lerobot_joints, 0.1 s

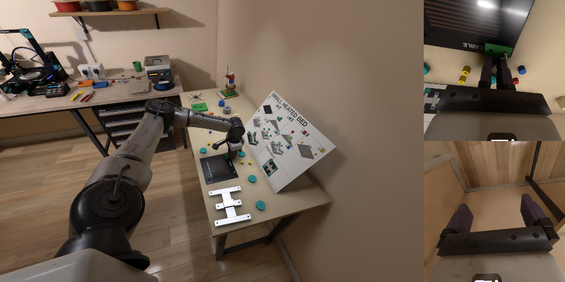R joints 68 38 -78 134 77 -100 92, 351 -121 937, 0 0 -100, -1 100 0, 94. L joints 60 77 -80 86 85 -70 7, 449 571 831, 1 -1 -100, 5 100 -1, 13. Torso joints 390. Base. Head 73 45. Camera 184 78 1463, 21 68 -70, 96 -29 0
{"right_j1.pos": 68.5, "right_j2.pos": 38.4, "right_j3.pos": -78.0, "right_j4.pos": 133.7, "right_j5.pos": 76.5, "right_j6.pos": -100.5, "right_j7.pos": 91.7, "right_grip.pos": 100, "left_j1.pos": 60.0, "left_j2.pos": 77.2, "left_j3.pos": -80.1, "left_j4.pos": 86.4, "left_j5.pos": 84.8, "left_j6.pos": -69.6, "left_j7.pos": 6.8, "left_grip.pos": 14, "t1.pos": 390.1, "forward.pos": 0.0, "left.pos": 0.0, "turn_left.pos": 0.0, "pan.pos": 72.9, "tilt.pos": 44.7}

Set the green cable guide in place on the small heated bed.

{"right_j1.pos": 68.5, "right_j2.pos": 38.4, "right_j3.pos": -78.0, "right_j4.pos": 133.7, "right_j5.pos": 76.5, "right_j6.pos": -100.5, "right_j7.pos": 91.7, "right_grip.pos": 100, "left_j1.pos": 59.4, "left_j2.pos": 76.8, "left_j3.pos": -80.2, "left_j4.pos": 85.9, "left_j5.pos": 84.7, "left_j6.pos": -69.0, "left_j7.pos": 6.7, "left_grip.pos": 0, "t1.pos": 390.2, "forward.pos": -0.1, "left.pos": 0.0, "turn_left.pos": 0.0, "pan.pos": 72.8, "tilt.pos": 44.7}
